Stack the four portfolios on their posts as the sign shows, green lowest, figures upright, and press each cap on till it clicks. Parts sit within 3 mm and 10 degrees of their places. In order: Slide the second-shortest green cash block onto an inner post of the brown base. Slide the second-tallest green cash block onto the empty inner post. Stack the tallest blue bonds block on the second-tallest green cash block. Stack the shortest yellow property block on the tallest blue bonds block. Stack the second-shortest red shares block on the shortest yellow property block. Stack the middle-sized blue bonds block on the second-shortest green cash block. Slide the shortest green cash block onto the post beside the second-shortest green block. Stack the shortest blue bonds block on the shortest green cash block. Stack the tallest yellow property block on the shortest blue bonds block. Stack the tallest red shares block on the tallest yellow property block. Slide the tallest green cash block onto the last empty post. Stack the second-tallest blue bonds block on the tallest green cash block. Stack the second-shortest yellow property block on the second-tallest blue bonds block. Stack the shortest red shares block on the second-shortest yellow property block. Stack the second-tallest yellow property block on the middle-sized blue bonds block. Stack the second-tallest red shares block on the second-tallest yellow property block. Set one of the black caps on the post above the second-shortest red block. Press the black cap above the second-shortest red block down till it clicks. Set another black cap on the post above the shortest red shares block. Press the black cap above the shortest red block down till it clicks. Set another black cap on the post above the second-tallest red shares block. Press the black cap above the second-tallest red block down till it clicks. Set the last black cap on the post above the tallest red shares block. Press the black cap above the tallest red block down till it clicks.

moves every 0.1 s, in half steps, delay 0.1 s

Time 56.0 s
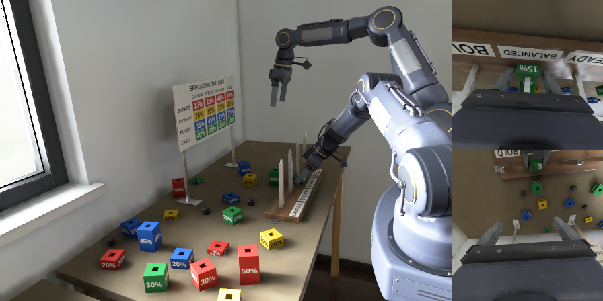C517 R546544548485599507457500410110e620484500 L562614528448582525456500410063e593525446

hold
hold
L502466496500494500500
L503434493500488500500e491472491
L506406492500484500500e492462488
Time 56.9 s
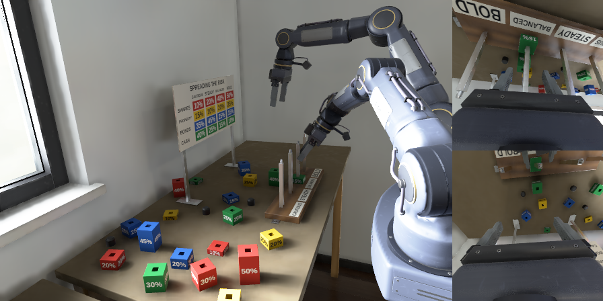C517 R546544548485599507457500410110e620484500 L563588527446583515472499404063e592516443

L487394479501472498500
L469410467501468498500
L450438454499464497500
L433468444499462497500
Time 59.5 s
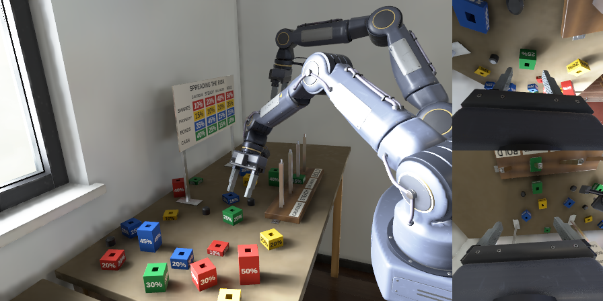C517 R546544548485599507457500410110e620483500 L502602474465587465571500429063e557512436

L486556483500500500491
L489548486
L492540488
L494522493
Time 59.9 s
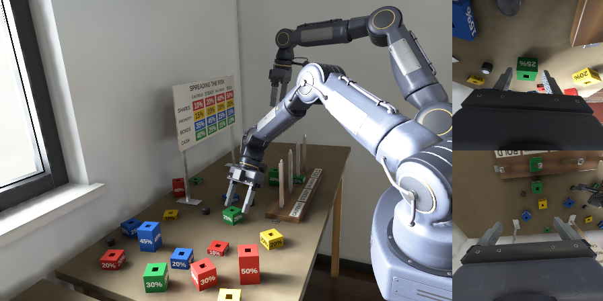C517 R545544548485599507457500410110e620484500 L499614471465586464571499429063e555517438

L498506495
hold
L501496498500500500479
L501498498
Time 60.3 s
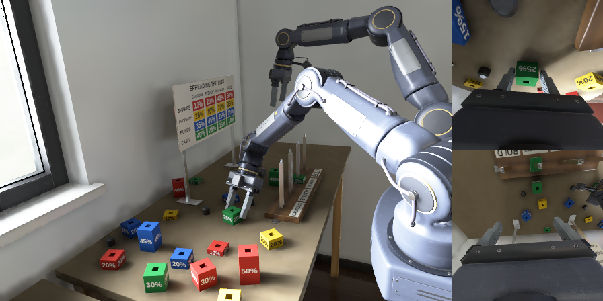C517 R546544548485599507457500410110e620483500 L498617470465586464571500429054e554519439

hold
hold
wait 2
L509472509500512500500e504478491
L520442520500524500500
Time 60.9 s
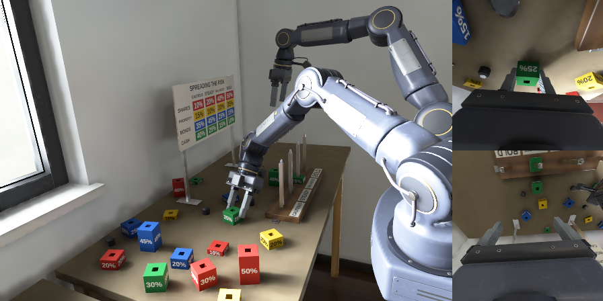C517 R546544548485599507457500410110e620484500 L498617471465586464570499429044e554519439

L528416530502532501500
L530408531500536500500
L531404533500538500500
L533402534500540500500
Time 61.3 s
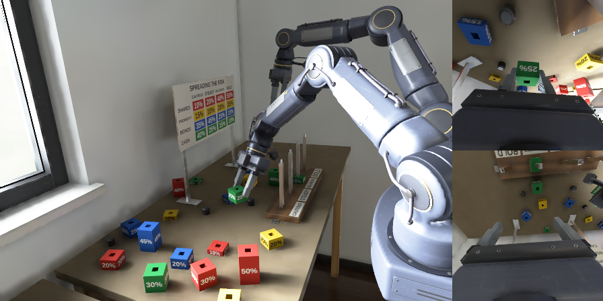C517 R546544548485599507457500410110e620483500 L504599478457587475551500414044e559507435

L537408534499538502500
L542416534499538502500
L546426534500538500500
L551434533500538500500
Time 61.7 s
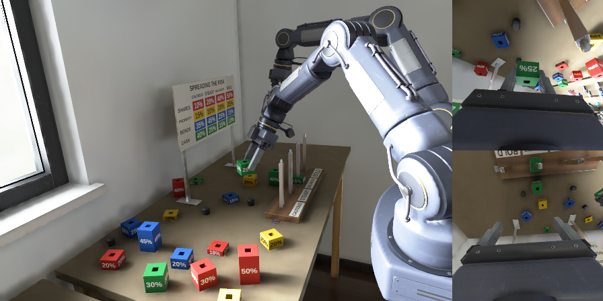C517 R546544548485599507457500410110e620483500 L514579487450586490520500402044e567493426

L556446531500538500500
L562454532500538500500
L569466531500538500500
L574476531500540500500
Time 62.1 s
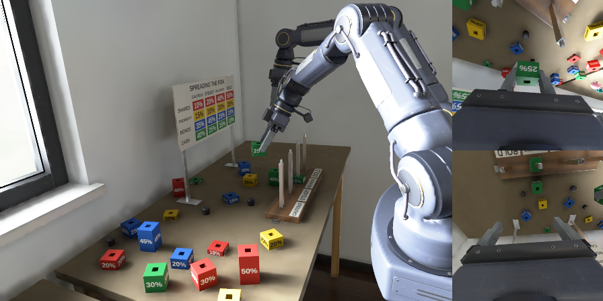C517 R546544548485599507457500410110e620483500 L527569494450586504491500400044e572487421

L583488530500540500500
L588498528500538500500
L585508525500534500500
L573512517500528500500
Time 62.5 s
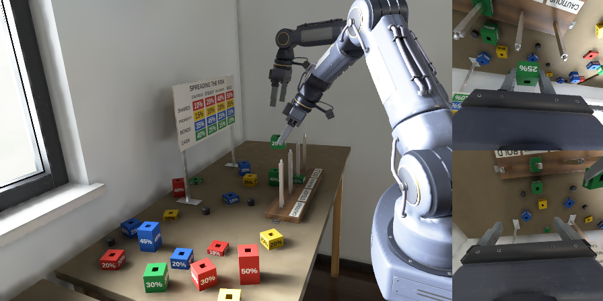C517 R546544548485599507457500410110e620483500 L544568501452586518464499407044e577485420

L546510510502518501500
L521504503
L504498500501502498500
hold
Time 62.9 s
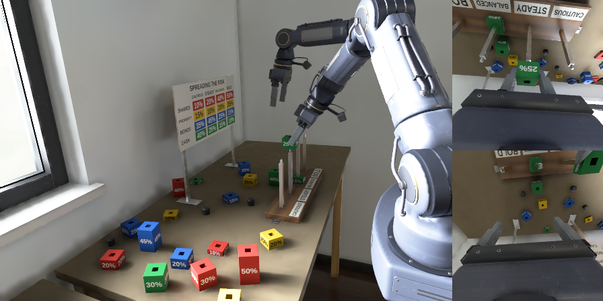C517 R546544548485599507457500410110e620483500 L551570503454586522457500410044e580485420

L500498496500500500500
hold
hold
L502502496
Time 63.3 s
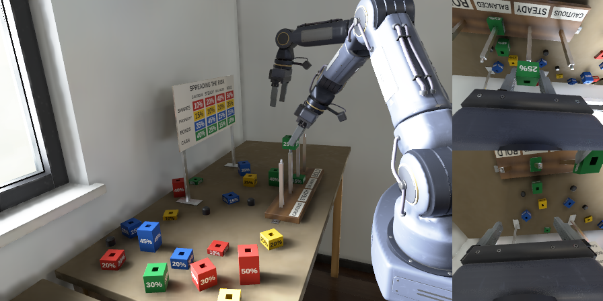C517 R546544548485599507457500410110e620483500 L551570503454586522456500410044e579485420

L502506496501500498500
L502510496
L500510496
L500510496e493506506
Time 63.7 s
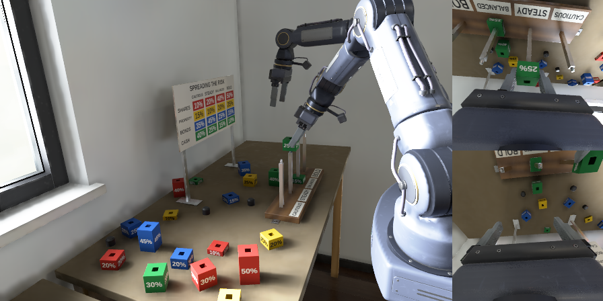C517 R546544548485599507457500410110e620483500 L551572503455586522456500410044e579485420

L501510498
L501510498
L501510498
L502510496
